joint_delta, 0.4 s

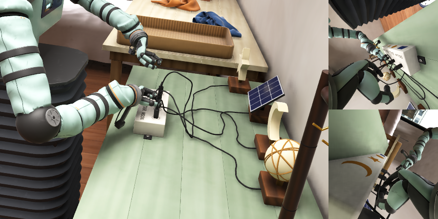R joints 27 30 -61 106 -14 -17 -18, 419 47 69, 89 31 -34, -29 95 11, 3, tips 13 27 90, 16 47 92, 5 38 53. L joints -4 64 -21 125 108 -21 -126, 396 214 123, 88 -23 -42, 26 97 0, 16, tips 14 -20 91, 14 -59 91, 6 -37 62. Torso joints 244. Camera 440 -1141 605, -1 90 -43, 99 6 12

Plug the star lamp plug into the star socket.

R496498502495495507498497t503513494i502487492m500500500 L500500500500500500500501t500500500i499500501m500500500
